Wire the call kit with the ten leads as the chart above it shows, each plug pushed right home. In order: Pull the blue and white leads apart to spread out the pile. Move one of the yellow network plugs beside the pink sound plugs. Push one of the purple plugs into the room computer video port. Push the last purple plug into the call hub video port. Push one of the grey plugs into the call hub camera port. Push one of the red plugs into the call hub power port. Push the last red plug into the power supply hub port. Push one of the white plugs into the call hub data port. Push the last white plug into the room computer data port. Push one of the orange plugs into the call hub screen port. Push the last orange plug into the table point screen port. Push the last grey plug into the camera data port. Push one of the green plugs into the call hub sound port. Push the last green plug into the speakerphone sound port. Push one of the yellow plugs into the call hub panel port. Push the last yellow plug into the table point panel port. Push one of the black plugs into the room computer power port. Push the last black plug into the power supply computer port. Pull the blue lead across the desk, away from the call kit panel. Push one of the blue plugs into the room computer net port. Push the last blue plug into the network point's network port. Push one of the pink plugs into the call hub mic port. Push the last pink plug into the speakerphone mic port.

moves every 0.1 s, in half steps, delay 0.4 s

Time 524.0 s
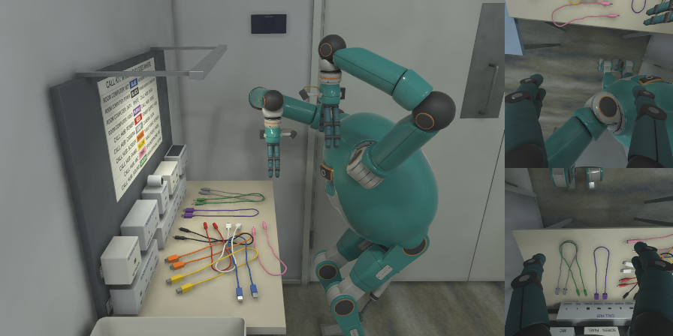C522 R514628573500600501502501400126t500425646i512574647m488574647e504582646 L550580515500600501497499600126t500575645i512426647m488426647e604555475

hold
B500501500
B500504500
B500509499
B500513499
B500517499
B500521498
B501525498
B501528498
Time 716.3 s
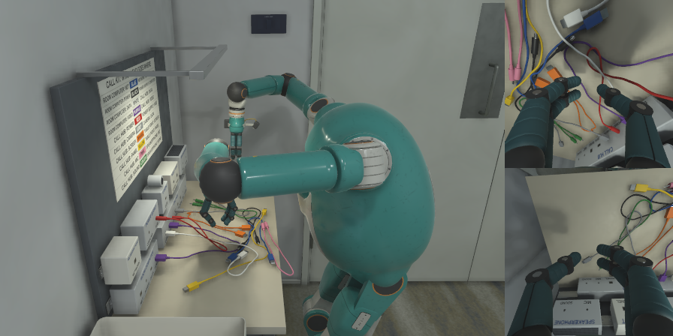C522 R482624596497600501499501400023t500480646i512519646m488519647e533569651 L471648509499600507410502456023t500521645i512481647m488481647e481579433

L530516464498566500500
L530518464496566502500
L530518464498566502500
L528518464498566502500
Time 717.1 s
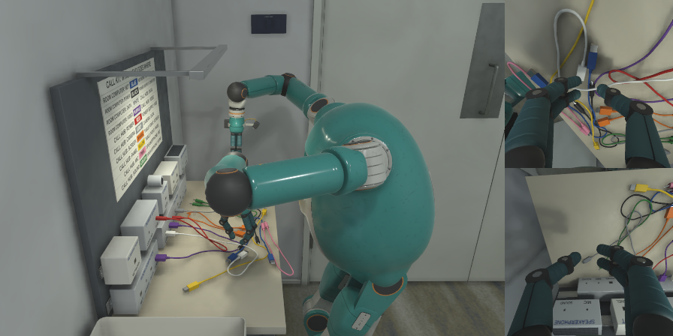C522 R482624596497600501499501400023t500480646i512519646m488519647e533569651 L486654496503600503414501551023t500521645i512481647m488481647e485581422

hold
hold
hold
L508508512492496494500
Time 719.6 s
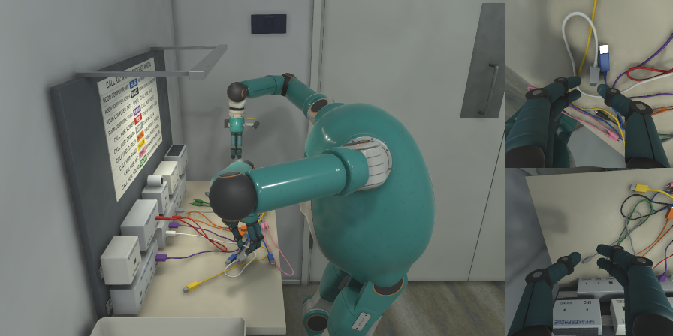C522 R482624596497600501499501400023t500480646i512519646m488519647e533569651 L491657491503600501427501568024t500521646i512481647m488481647e487581418

L502530522
L502538518500502500500
L498536506
L492524494
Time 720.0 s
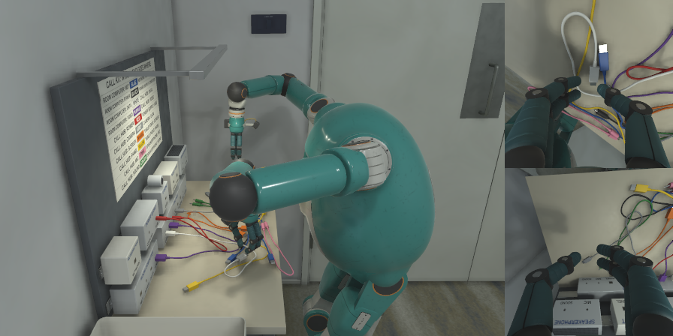C522 R482624596497600501499501400023t500480646i512519646m488519647e533569651 L491657491503600502427501568024t500521646i512481647m488481647e488581418

L486508486t500500499
L482506480
L482506480
L488506486t500501501
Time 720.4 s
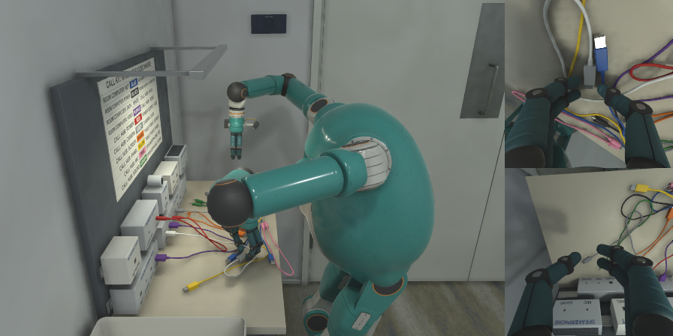C522 R482624596497600501499501400023t500480646i512519646m488519647e533569651 L491665494503600502428501569023t500521646i512481647m488481647e486586421

hold
hold
hold
Lt500503502
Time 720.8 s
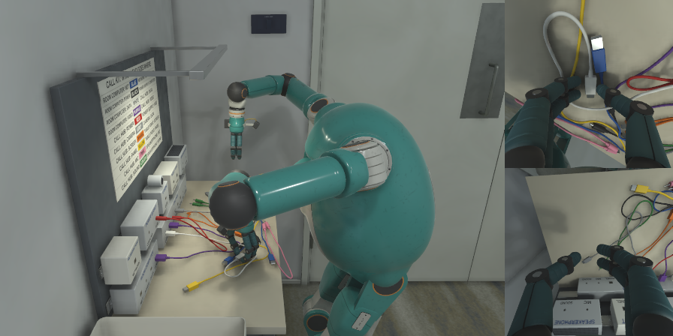C522 R482624596497600501499501400023t500480646i512519646m488519647e533569651 L487665491503600502428500569022t500520644i512481647m488481647e487586418

hold
hold
hold
L496506494498494500500t500504501
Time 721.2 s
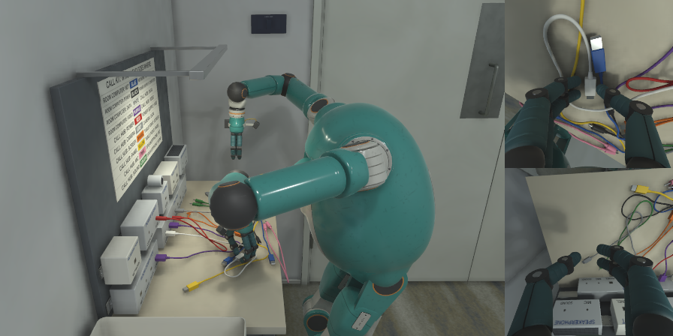C522 R482624596497600501499501400023t500480646i512519646m488519647e533569651 L487665491503600502428500570022t500519645i512481647m488481647e487586418

L494506492498488498500
hold
L496506494
L498506494498498500500t500504502
hold
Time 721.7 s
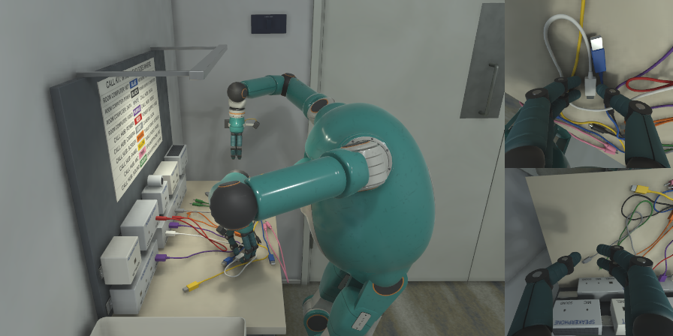C522 R482624596497600501499501400023t500480646i512519646m488519647e533569651 L487665491502600503427500569022t500520645i512481647m488481647e488586418

L498506496
hold
Lt500496500i500505500m500506499
Lt500495500m500506500
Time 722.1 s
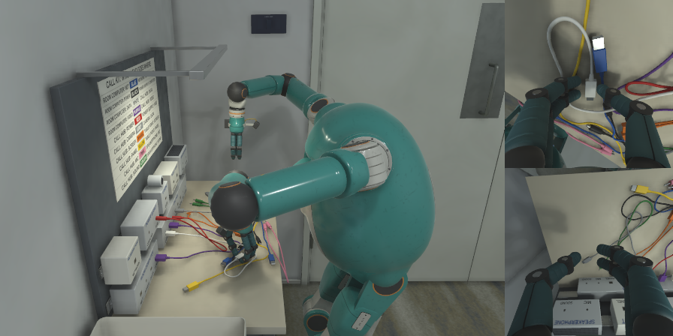C522 R482624596497600501499501400023t500480646i512519646m488519647e533569651 L487665490503600503425500566023t500520645i512481647m488481647e488586417

Lt500495500i500505500m500506500
Lt500495500i500505500m500505500
Lt500500499i500505500m500506500
Lt500493497i500505498m500506498
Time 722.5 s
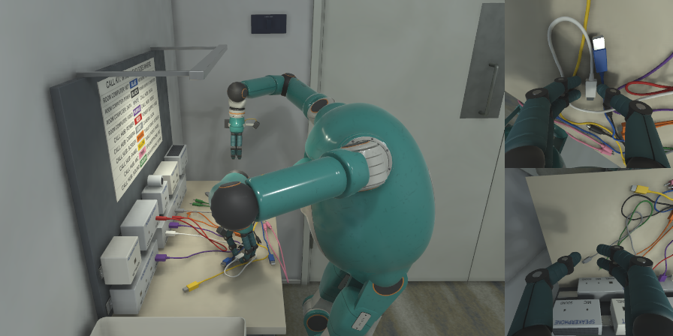C522 R482624596497600501499501400023t500480646i512519646m488519647e533569651 L487665490502600503425500566021t500520646i512482647m488482647e488586417

Lt500479491i500515493m500516493
Lt500467482i500523488m500524487
Lt500464479i500526486m500526485
Lt500467480i500524487m500525486
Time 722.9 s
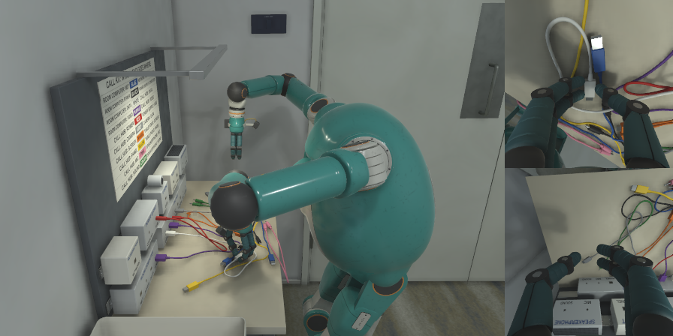C522 R482624596497600501499501400023t500480646i512519646m488519647e533569651 L486665490502600503425500566014t500518646i512487647m488487647e488586417

Lt500476486i500520490m500520489
Lm500519490
Lt500474484i500519490m500520489
Lt500477487i500516492m500517491
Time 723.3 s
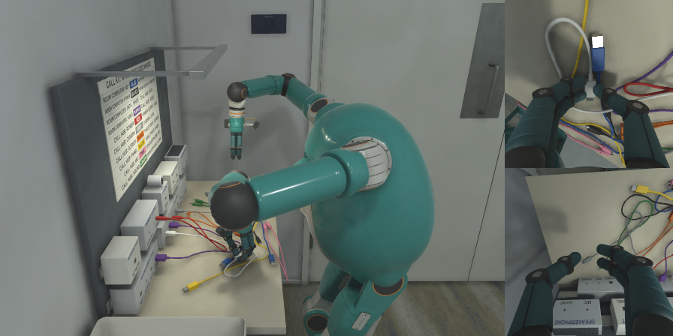C522 R482624596497600501499501400023t500480646i512519646m488519647e533569651 L486665490502600502424500566001t500509642i512491645m488492645e488586417

Lt500490495i500505497m500506497
Lt500505501i500492501m500492501
Lt500511503i500487503m500487502
Lt500513504i500486504m500485503
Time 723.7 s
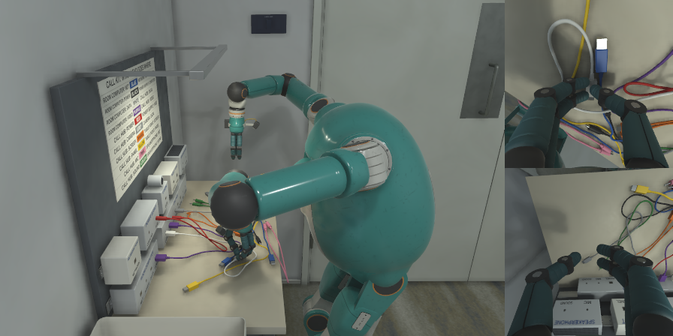C522 R482624596497600501499501400023t500480646i512519646m488519647e533569651 L486664490502600502424500565000t500510643i512493644m488493644e488586417

Lt500514505i500491502m500490502
Lt500515505i500497500m500497501
Lt500515505
L500506500t500516505i500501500m500501500
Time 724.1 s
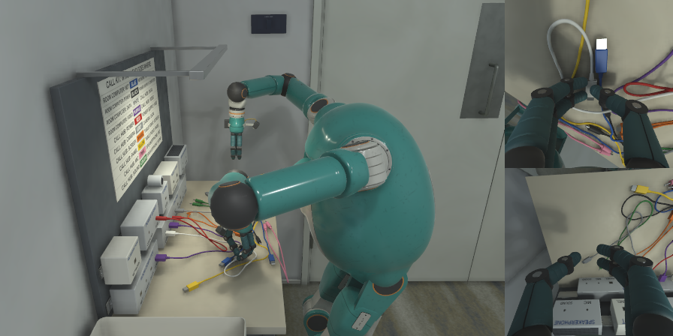C522 R482624596497600501499501400023t500480646i512519646m488519647e533569651 L486665490502600502424500565006t500511642i512487645m488488645e488586417

L500500500t500513504
L502484498t500507502
L500468500t500504501
L500468500t500495499
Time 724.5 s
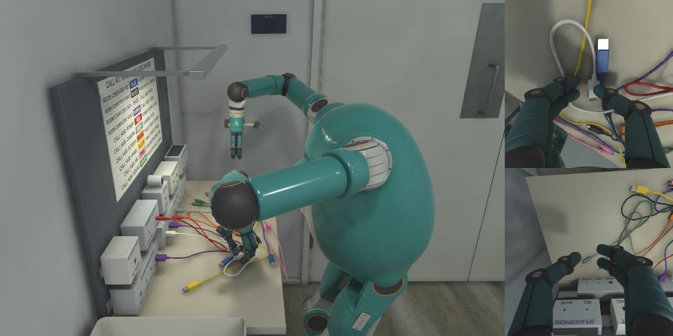C522 R482624596497600501499501400023t500480646i512519646m488519647e533569651 L486664490502600502424500565022t500518644i512479647m488479647e488586417

Lt500491498
hold
hold
hold
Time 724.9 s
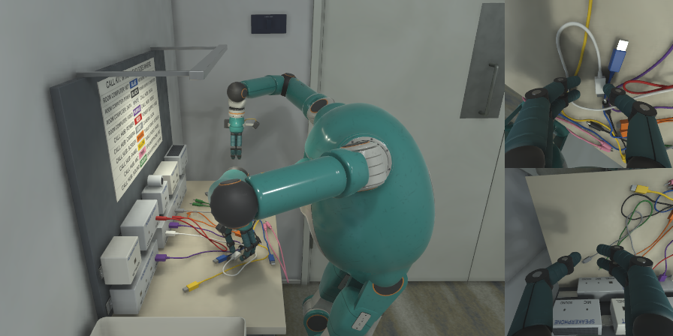C522 R482624595497600501499501400023t500480646i512519646m488519647e533569651 L487661490503600502424501565033t500530648i512480647m488480647e488584417

hold
hold
hold
hold
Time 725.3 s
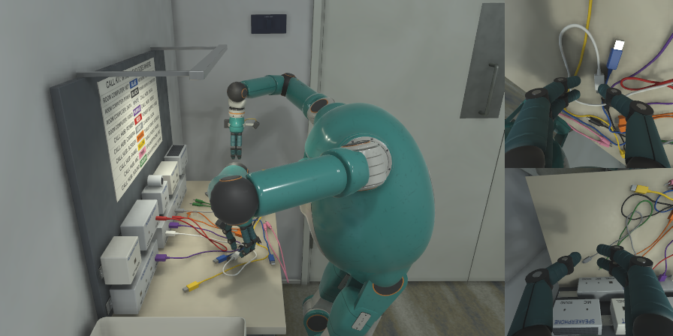C522 R482624596497600501499501400023t500480646i512519646m488519647e533569651 L486659490503600502424501565025t500522646i512480647m488480647e488582417

hold
L484500482492492494500
L468502462484484488500
L464504454484482486500e502488498
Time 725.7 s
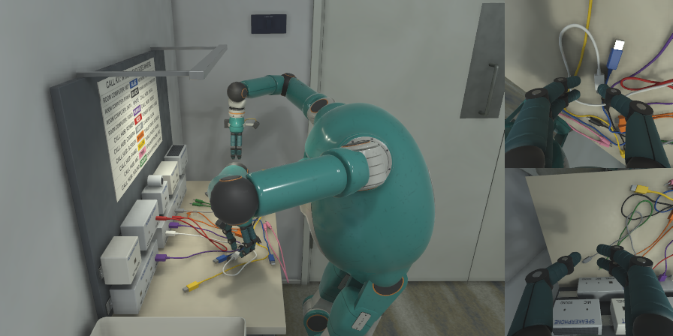C522 R482624596497600501499501400023t500480646i512519646m488519647e533569651 L486659490503600502424501565025t500522646i512480647m488480647e488583417

L468510458488484488500
L478522474492492494500
L494534490
L510526500
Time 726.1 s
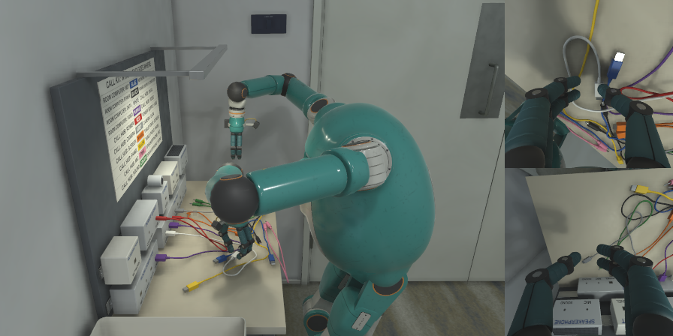C522 R482624596497600501499501400023t500480646i512519646m488519647e533569651 L483659486507600496421508561025t500522646i512480647m488480647e488582417

L520510500
L526502502
L526502506
L524502510
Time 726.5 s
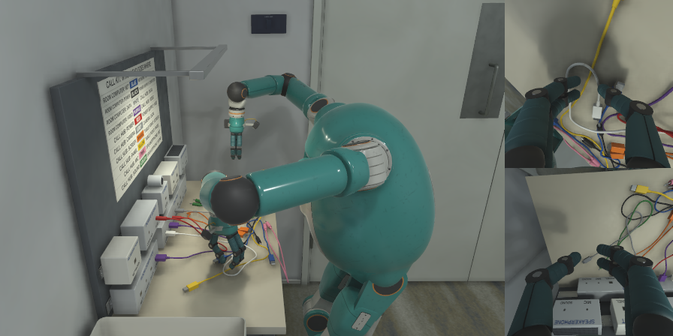C522 R482624596497600501499501400023t500480646i512519646m488519647e533569651 L479664480513599491418516554025t500522646i512480647m488480647e488583416

L522500514500498500500
L516484510504488502500t500499500
L506470506506476506500
L498468516508470510500
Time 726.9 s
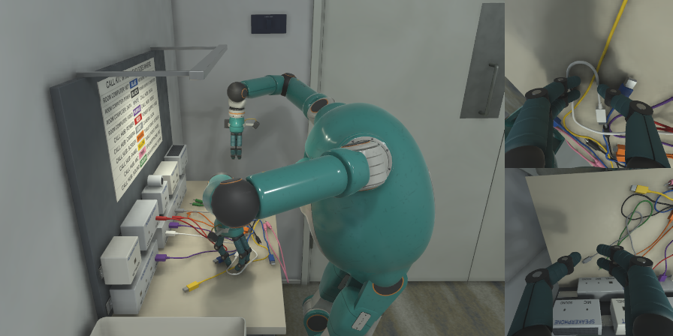C522 R482624596497600501499501400023t500480646i512519646m488519647e533569651 L483665480513599491418515554024t500521646i512480647m488480647e488584416

L498476532508468512500t500501500
L496484540508468512500t500501500e492492514
L496488540508470510500e490494516
L498494526506482506500
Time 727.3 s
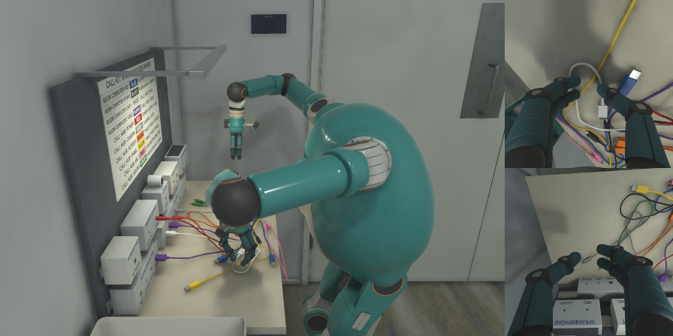C522 R482624596497600501499501400023t500480646i512519646m488519647e533569651 L486661482511599494413512547024t500520646i512480647m488480647e489583415

hold
hold
L500500498500500500500
hold
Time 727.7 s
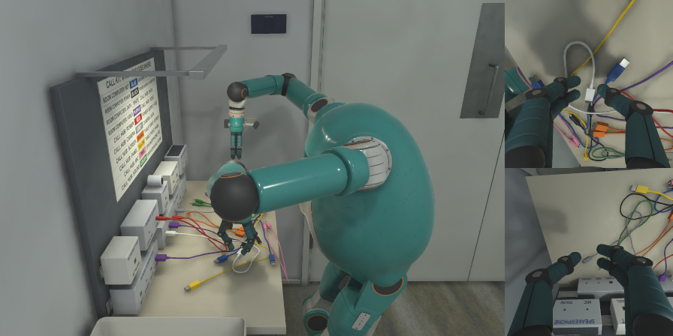C522 R482624596497600501499501400023t500480646i512519646m488519647e533569651 L485657490503600501403502526024t500521646i512480647m488480647e488581417

L500500500
hold
hold
L502508498496508494500
L502516498492518486500
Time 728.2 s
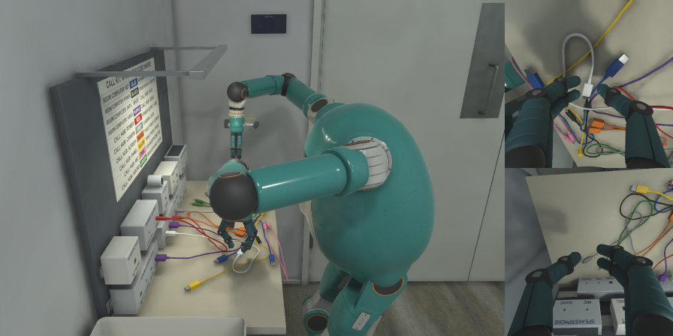C522 R482624596497600501499501400023t500480646i512519646m488519647e533569651 L485657491502600503403501523024t500521646i512480647m488480647e488581418

L502520500490522482500
L502522500490522484500
L502526500494514490500
L502528498498506496500
L508518494
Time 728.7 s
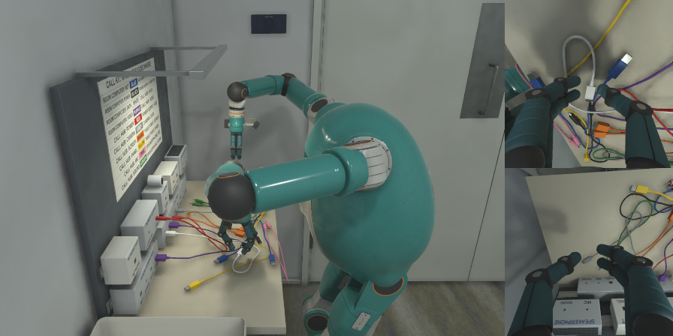C522 R482624596497600501499501400023t500480646i512519646m488519647e533569651 L486659491508600499405508531024t500521646i512480647m488480647e487582419

L514506488
L516502480
L514502478
L512502476498500498500
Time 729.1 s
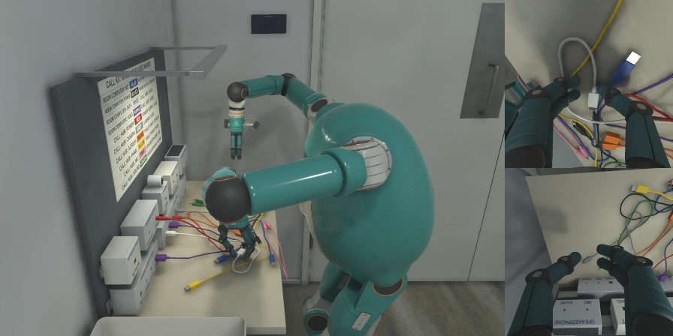C522 R482624596497600501499501400023t500480646i512519646m488519647e533569651 L486665491514599494409516539024t500521645i512480647m488480647e485585423

L508500476498500500500
L506488484502496504500
L502474496504492508500
L500468514504490510500
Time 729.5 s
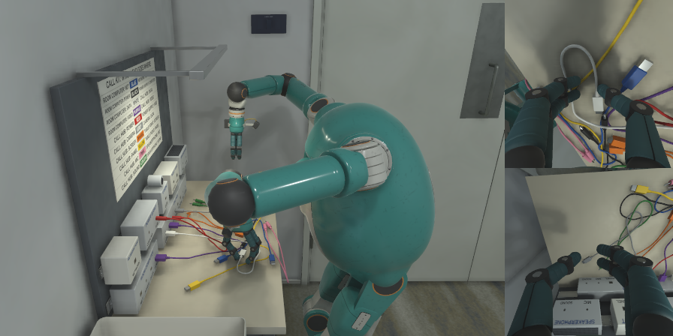C522 R482624596497600501499501400023t500480646i512519646m488519647e533569651 L489665487514599494409515539024t500521645i512480647m488480647e486585420

L498472528504488512500
L498480536506488514500
L498488536506490512500
L498494522504494508500
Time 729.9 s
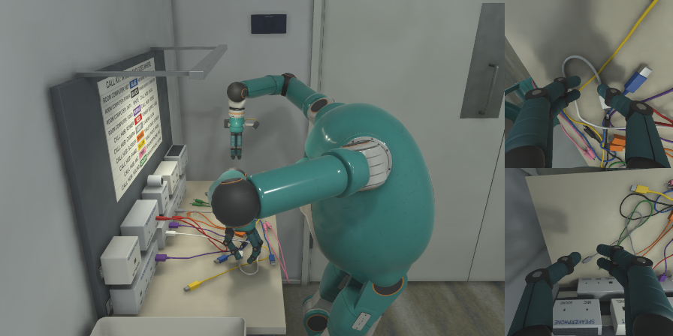C522 R482624595497600501499501400023t500480646i512519646m488519647e533569651 L490661484510599496407511536024t500521645i512480647m488480647e489583416

L498498508
hold
L500500500
hold
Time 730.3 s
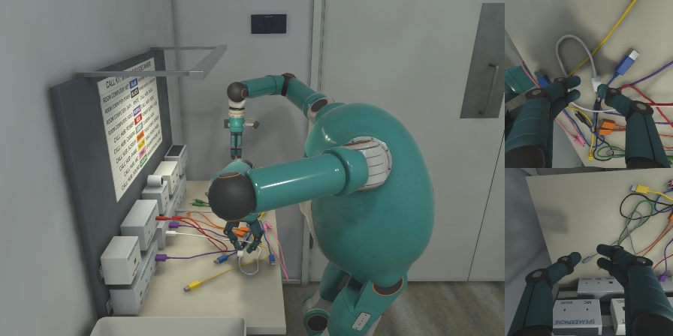C522 R482624596497600501499501400023t500480646i512519646m488519647e533569651 L490657492502600500404502529024t500521645i512480647m488480647e487582419

hold
L496508502500486500500
L490518504502474498500e500508502
L488522504504470498500e500512500
L490522504504470500500e500516498
L496528502502480500500e500522500
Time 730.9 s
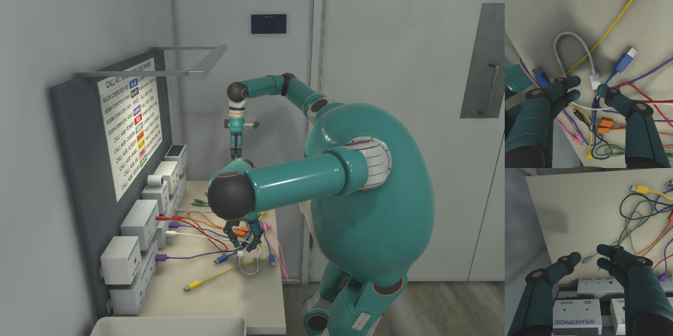C522 R482624596497600501499501400023t500480646i512519646m488519647e533569651 L489657492501600500404501527024t500521645i512480647m488480647e486582420

L496530502500492500500e500520502
L498522502500498500500
hold
hold
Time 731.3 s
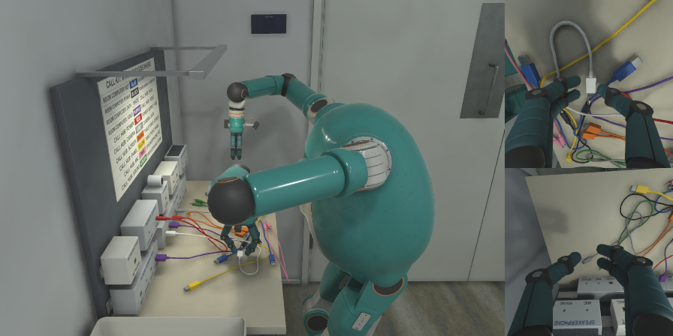C522 R482624595497600501499501400023t500480646i512519646m488519647e532570651 L487662493501600502400501506024t500521645i512480647m488480647e486585420

hold
hold
Lt500495500i500505500m500506500
hold
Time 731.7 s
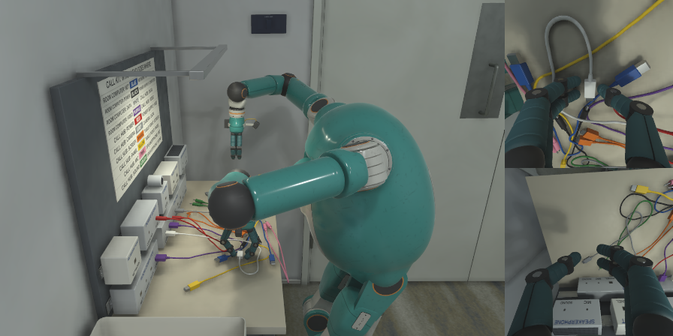C522 R482624596497600501499501400023t500480646i512519646m488519647e533569651 L487665493501600502400501504024t500521645i512481646m488480647e486587420

Lt500495500m500506500
Lt500495500i500504500m500506500
Lt500499500i500504500m500503500
Li500501500m500502499
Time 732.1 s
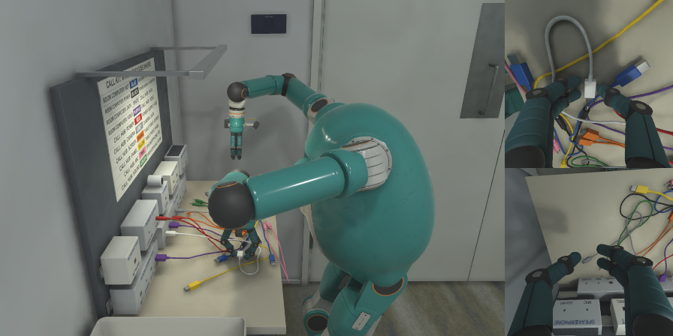C522 R482624596497600501499501400023t500480646i512519646m488519647e533569651 L487665493501600502400501504020t500519645i512482646m488482647e486587420

Lt500486494i500510496m500511495
Lt500473486i500519491m500521490
Lt500465478i500526486m500528485
Lt500467480
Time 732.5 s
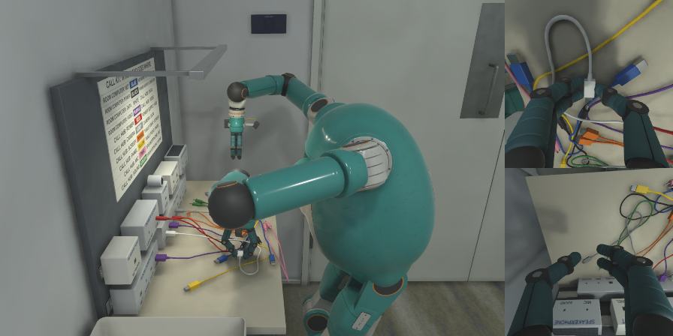C522 R482624596497600501499501400023t500480646i512519646m488519647e533569651 L487665493501600502400501504014t500517646i512485647m488486647e486587420

hold
hold
L500468492
L498438478500494500500
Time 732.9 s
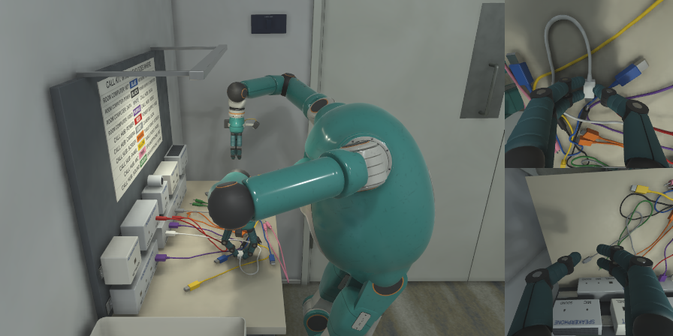C522 R482624596497600501499501400023t500480646i512519646m488519647e533569651 L487666493501600502400501504010t500514644i512487646m488487646e486587420

L494440446502474500500
L491464414504454500500
L485478396504442500500
L479482392504440500500
L473484394504440500500e585464425
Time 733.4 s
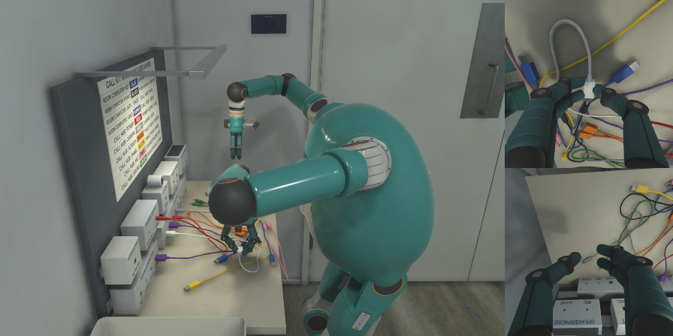C522 R482624596497600501499501400023t500480646i512519646m488519647e533569651 L487659491501600502400501502010t500514644i512487646m488487646e488583418

L469484396502440500500
L465488398502440500500
L461492400502442500500
L443496414502442502500
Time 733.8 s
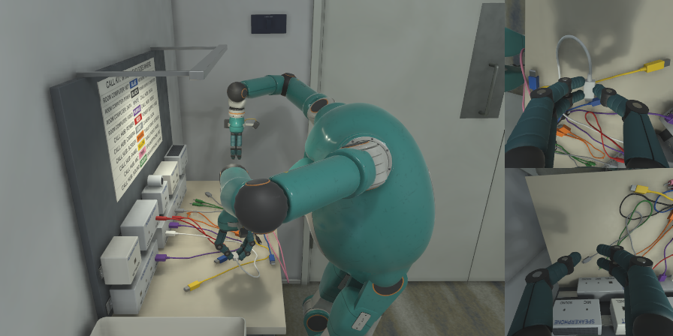C522 R482624595497600501499501400023t500480646i512519646m488519647e533569651 L484653471499600506407501464010t500514644i512487646m488487646e503577398

L427500441502440504500
L416508489502440504500
L410512535502440504500e430522539
L413516563502440504500e414526555
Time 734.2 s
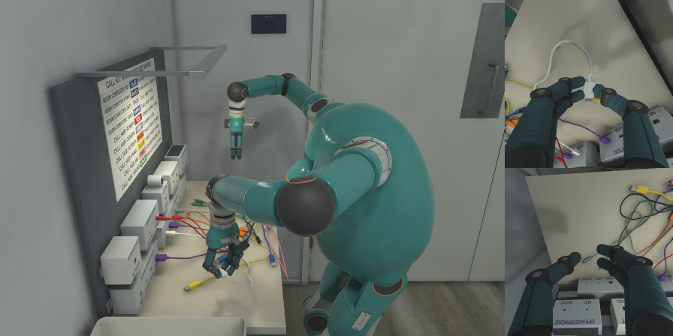C522 R482624596497600501499501400023t500480646i512519646m488519647e533569651 L476650449496600507432502427010t500514644i512487646m488487646e519570387

L421518573502444504500e417528563
L429520577500464504500e423530569
L433520575500482502500e431528571
L445520564500494502500
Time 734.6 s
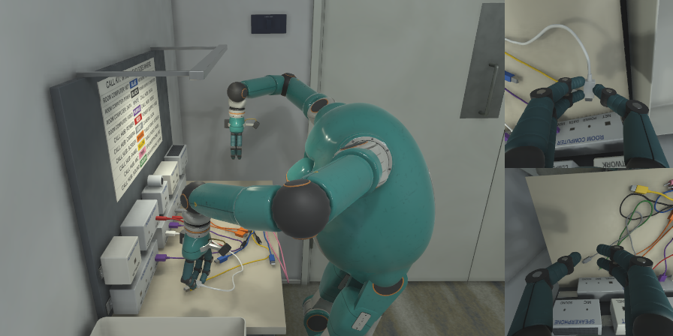C522 R482624595497600501499501400023t500480646i512519646m488519647e533569651 L459651445491599506470503405010t500514644i512487646m488487646e514573390

L458516550
L478506526
L494502508
hold
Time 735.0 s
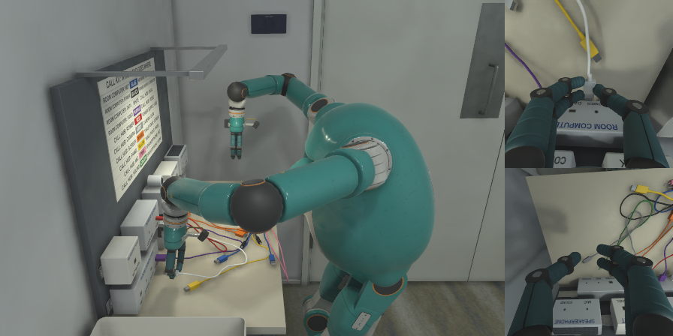C522 R482624596497600501499501400023t500480646i512519646m488519647e533569651 L443656460489599503498503400010t500514644i512487646m488487646e497579405

hold
hold
L492500500
L484500500502498498500
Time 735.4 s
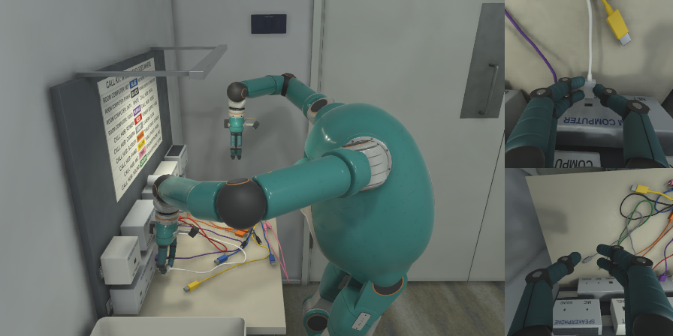C522 R482624596497600501499501400023t500480646i512519646m488519647e533569651 L437658467488599503499503400010t500514644i512487646m488487646e491582411

L484500500
L488502500
L488500498
L490500500
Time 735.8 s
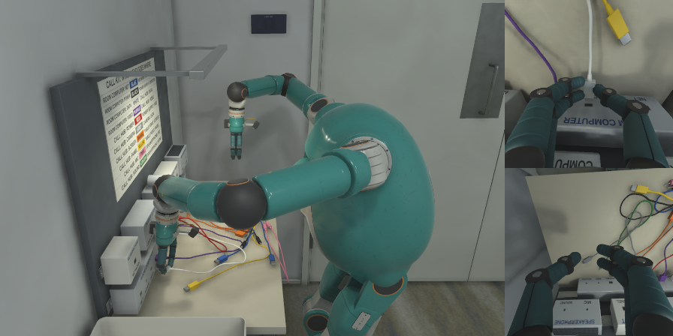C522 R482624596497600501499501400023t500480646i512519646m488519647e533569651 L437658467488599503499503400010t500514644i512487646m488487646e491582411

L492500500
hold
hold
L488500500
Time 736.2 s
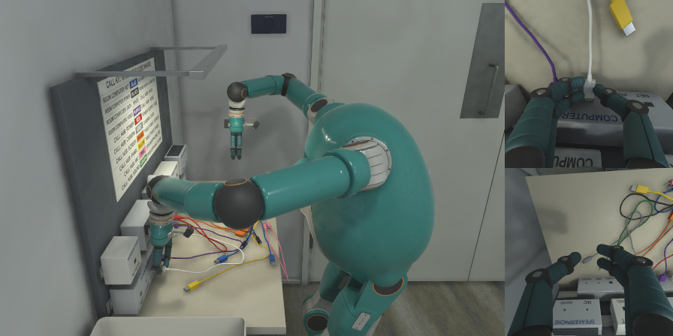C522 R482624596497600501499501400023t500480646i512519646m488519647e533569651 L434658467489599504500504400010t500514644i512487646m488487646e490583413

L482498500
L476498500
L472498500
L478500500
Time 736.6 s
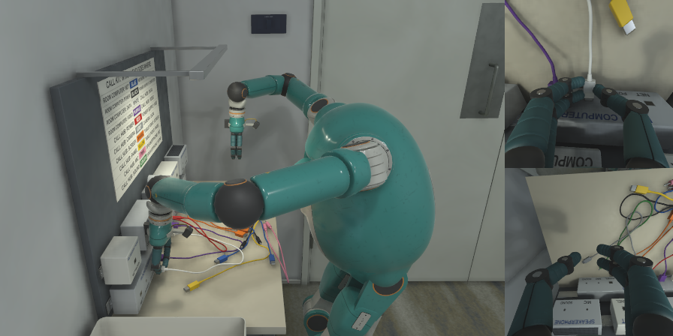C522 R482624596497600501499501400023t500480646i512519646m488519647e533569651 L433658467489599504500504400010t500514644i512487646m488487646e490583413

hold
hold
L492500500
L502500500
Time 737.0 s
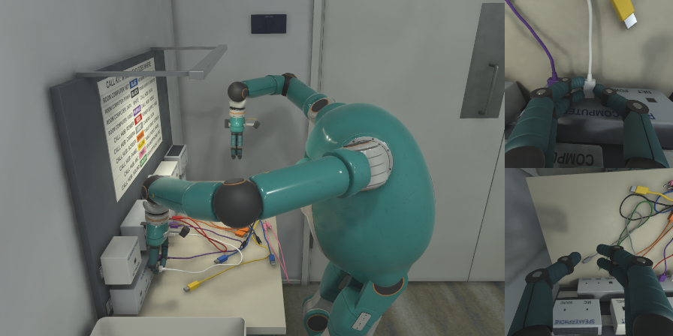C522 R482624595497600501499501400023t500480646i512519646m488519647e533569651 L432658467490599504499504400010t500514644i512487646m488487646e489583415

L504500500
hold
hold
hold
hold
